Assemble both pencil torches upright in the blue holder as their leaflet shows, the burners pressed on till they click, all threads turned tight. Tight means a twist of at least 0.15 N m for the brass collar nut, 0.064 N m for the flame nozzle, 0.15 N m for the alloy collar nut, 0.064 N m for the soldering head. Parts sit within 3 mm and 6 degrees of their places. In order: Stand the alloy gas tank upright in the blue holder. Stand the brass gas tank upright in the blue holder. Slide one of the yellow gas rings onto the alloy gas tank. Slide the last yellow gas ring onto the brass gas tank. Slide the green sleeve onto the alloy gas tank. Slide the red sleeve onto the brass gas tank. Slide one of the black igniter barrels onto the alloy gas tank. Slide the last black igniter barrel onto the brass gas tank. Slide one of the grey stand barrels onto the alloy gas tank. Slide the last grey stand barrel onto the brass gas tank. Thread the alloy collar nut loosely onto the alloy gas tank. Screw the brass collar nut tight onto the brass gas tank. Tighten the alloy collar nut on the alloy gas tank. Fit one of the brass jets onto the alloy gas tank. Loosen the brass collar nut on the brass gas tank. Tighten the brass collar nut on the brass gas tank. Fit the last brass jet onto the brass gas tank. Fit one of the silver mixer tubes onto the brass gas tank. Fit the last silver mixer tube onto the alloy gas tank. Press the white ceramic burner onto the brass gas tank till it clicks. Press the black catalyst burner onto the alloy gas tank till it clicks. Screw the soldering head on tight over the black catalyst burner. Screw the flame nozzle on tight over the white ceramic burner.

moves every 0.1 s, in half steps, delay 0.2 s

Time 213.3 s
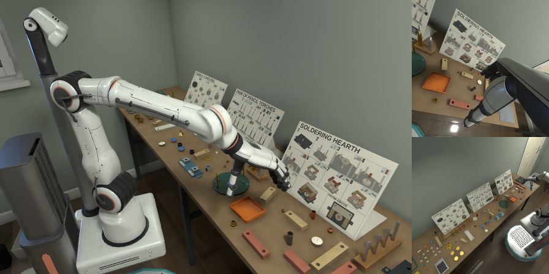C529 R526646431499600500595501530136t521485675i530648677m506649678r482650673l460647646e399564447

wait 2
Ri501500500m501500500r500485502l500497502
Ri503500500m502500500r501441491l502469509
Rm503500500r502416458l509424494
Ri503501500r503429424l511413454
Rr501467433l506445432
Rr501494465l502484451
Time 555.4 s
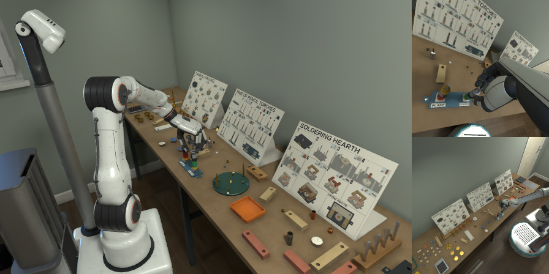C529 R470674542499600499597501523026t521543676i534590678m509589678r486558589l469557580e423565435

R501496496502438500500r500500503l500500502
R501496496502448500500
R501496498504456499500
R501496498504462501500l501499501
R501498498502464501500
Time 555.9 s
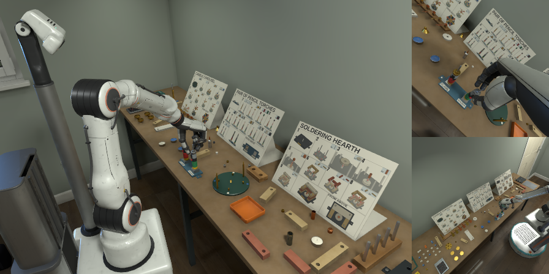C529 R470674542500600499566501575025t521543676i534590678m509590678r486557594l469556584e422564425

R504498499502468500500
R504496499500468500500
R501496498500468502500
R501498498502468501500
R501500498500468502500
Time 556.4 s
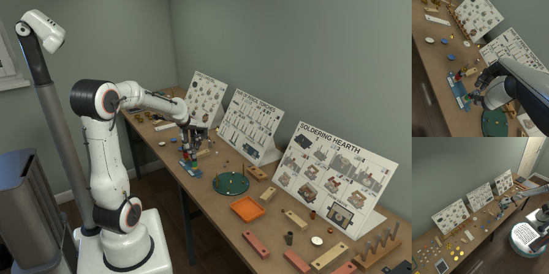C529 R470674542501600499538501592025t521544676i534590678m509590678r486557594l470555584e423564425

R501498498500466502500
R500498498500462502500
R500498498502458500500
R500498500500456502500
R500498500500448502500
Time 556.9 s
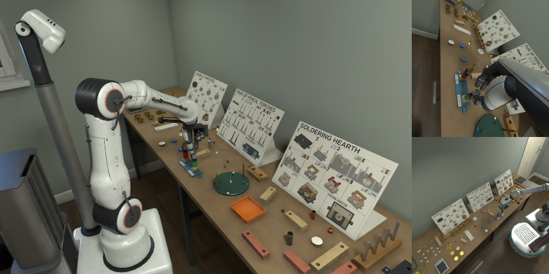C529 R470674542501600499505501600025t521544676i534590678m509590678r486557594l470555584e426564428

R502500500500438502500
R501500498499430502500
R500500498499420502500
R500500498499410502500
R502502500499406502500
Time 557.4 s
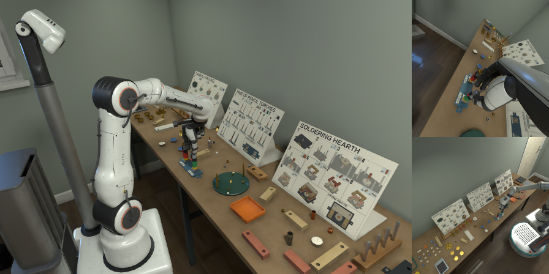C529 R470673542501600500457500590025t521544676i534590678m509590678r486557594l470555584e433566437

R502504500496406501500
R500504498496410501500
R498504499494424501500
R500504498494446501500
R500502498494466501500
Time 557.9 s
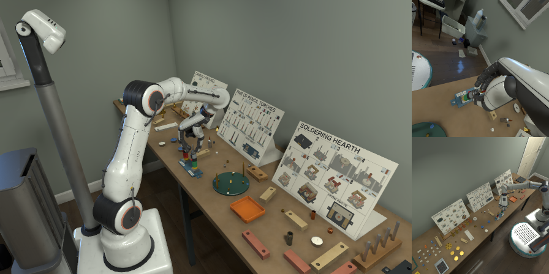C529 R470674542501600502403500525025t521544676i534590678m509590678r486557594l470555584e447577457

R499500496496484501500
hold
hold
hold
Rt500503500i500496500m500496500
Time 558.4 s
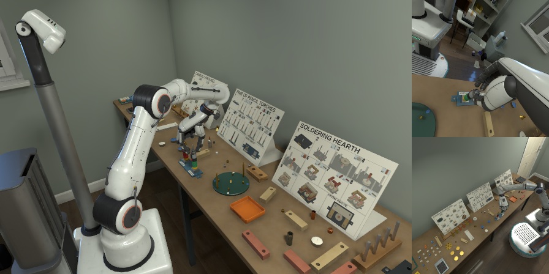C529 R470675542500600501400500495025t521544676i534590678m509590678r486557594l470555584e449582464

Rt500504500i500494500m500495500
Rt500504500m500495500
Rt500504500i500494500m500495500
Rt500499500i500499500m500495500
Rm500495500
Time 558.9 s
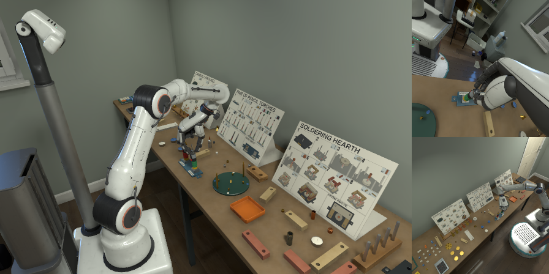C529 R470675542500600500400500496017t521546677i534585678m509585678r486557594l470555584e449582465

Rt500502499i499497499m500500499
Rt501508498i499495499m500500499r500500499l500500499
Rt501510498i499495499m500500499r500500496l500500496
Rt501506499i500497499l501500496
R500498498500504500500i499496499r500500496l501501496
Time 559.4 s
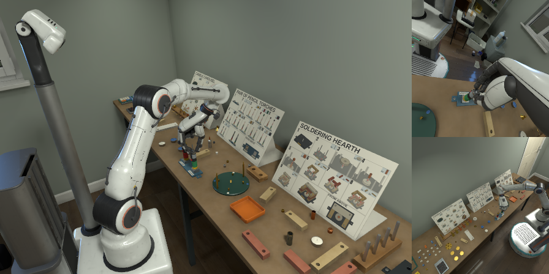C529 R470675542500600500400500496015t521546676i534583679m509582677r486557593l470555584e449582465

R500500498500520500500t501505499i499495499m500498500r500500496l501501497
R500500498500540500500m500499500r500500496l500501497
R499500496502564500500r500501496l500501497
R499500496502582500500t502507498i499496498
R499498494502592500500m500499499r499501497l500501498
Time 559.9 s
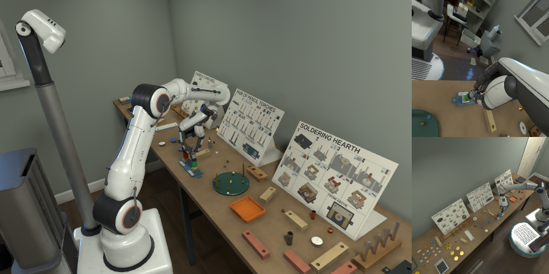C529 R470675542500600499401500511013t520547677i534582679m509581677r486557587l470557578e449580462

R499500494504594499500r499501498
R499500494504594499500r499502498
R499498494504590499500
R499498496503578497500t502506499r500501500
R499498496503568497500l501500501
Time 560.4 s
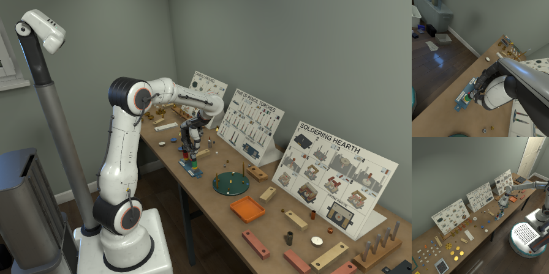C529 R470675542499600498449501586013t520548676i534582678m509582677r486559583l469558575e435567439

R499500496503562497500
R497500497503550497500
R497500497501542498500
R499500496501540498500
R499500496501538498500
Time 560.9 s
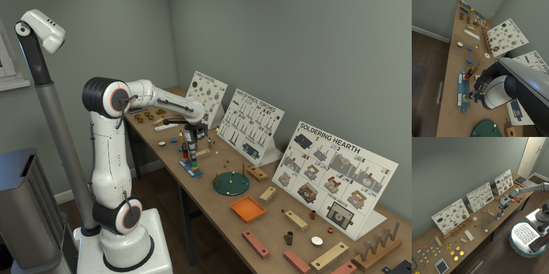C529 R470675542499600499505501600012t520548676i534582678m509582677r486560584l470558576e426564429

R497500497501534498500
R498500499500530498500
R498502499500530500500
R500502498500530500500
R499502496500530498500
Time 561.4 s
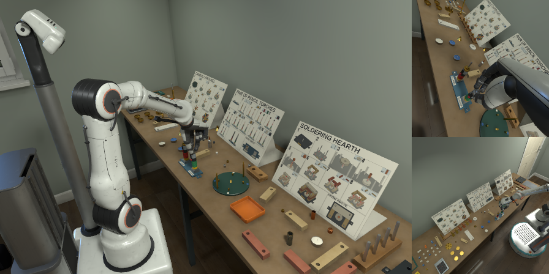C529 R470674542499600500537500593010t521549676i533581677m509582677r486560584l470558576e423564425

R499502496500532498500
R499502496500536498500
R500502498498538500500
R500502498498540500500
R500504498498552499500
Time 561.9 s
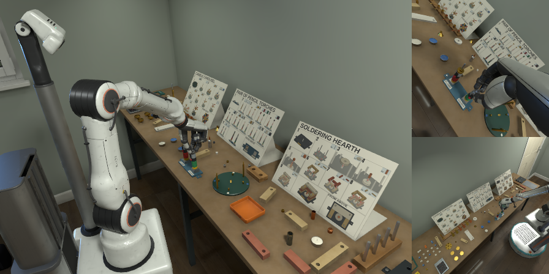C529 R470674542500600500562500579010t521550676i533580677m509582677r486560584l470558576e422563425

R499504496500568498500
R501504498500578498500
R501504498498588500500t502504499m500497499
R501504498496592501500
R499504496496596501500
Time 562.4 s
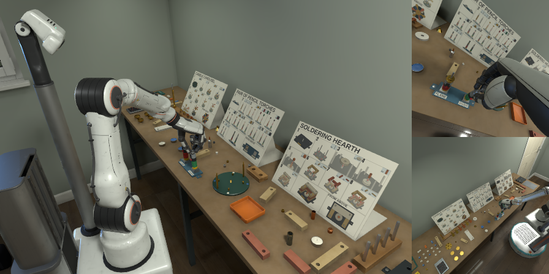C529 R470674542500600501594500535010t521550676i533580677m509582677r486560584l470558576e423565433

R499504496496594501500t501505499i500497500r500500499l500500499
R499504496496594501500t501506498r500501498l500501498
R499504496496594501500i499497499m499496499r500501497l500501497
R499506496497594503500t501507499i499497499m499495499r500501497
R501506498499592502500t501506499
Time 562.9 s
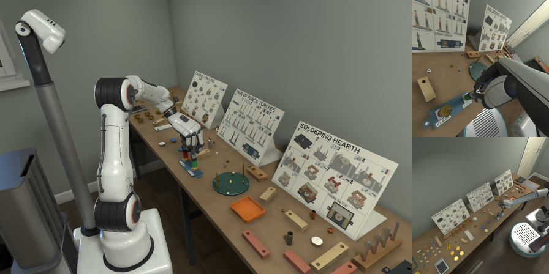C529 R470674541501600501586500448008t521551676i534579678m509582677r486560583l469558575e425572457

R500506498499590502500r499501498
R500506498499578504500t501507498i500497499m500495498
R500506498499558504500l500500499
R499506496499536502500
R499506496500516502500
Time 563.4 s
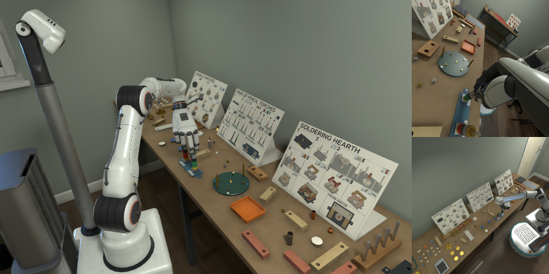C529 R470674541501600500513500401007t521552676i534578677m508581678r485561580l469559573e435587476

R499506496500504502500
hold
hold
R499502496500484500500t501505499i499498500m500496499
R499498496500462500500t500501500i500499500m500499500
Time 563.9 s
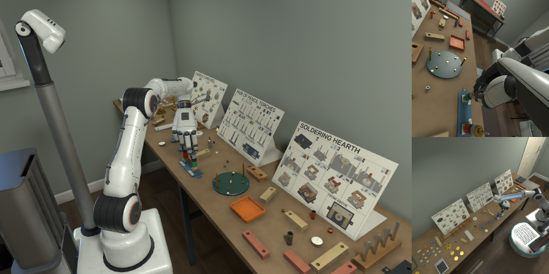C529 R470674541501600500502500400006t520552676i534578677m509581678r485561579l468559572e436588477

R497498497500440500500t500499500i500501500m500501500
R500498498500420500500t499499500m500502500
R500498498500410500500t499498500i500502500m500503500
R500498498500406498500t499498500i500503500m500504500
R498496499500406498500t500493500i500509500m500507500r500499502l500499502
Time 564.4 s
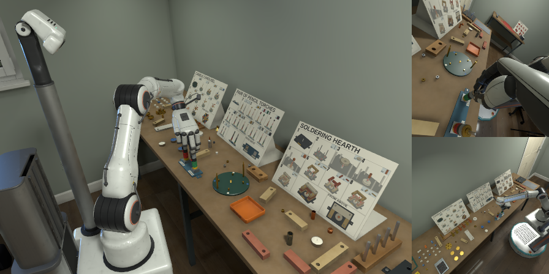C529 R470674541500600500544500410009t521550676i534579678m509582678r485561579l468559572e431581471

R498496499501406498500t500492500i500509500r501495505l502496504
R498496499501406498500t501495500r500497508l501497507
R498496499501406498500t501499500r500499505l501499505
R500496498502406500500r500500504l501500503
R499496496504408499500r500500503l501501504
